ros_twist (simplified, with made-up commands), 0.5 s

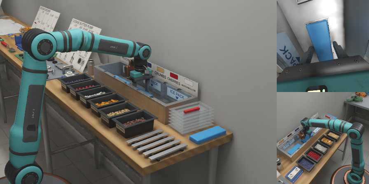R 368 601 28, 0 -1 -100, -51 -86 0, 65. Camera 1153 -1058 782, -40 83 -38, 90 43 -1

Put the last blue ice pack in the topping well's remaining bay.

twist: {linear: {x: 0.055, y: -0.059, z: 0.139}, angular: {x: 0.00, y: 0.00, z: -0.23}}
gripper: {position: 0.065}
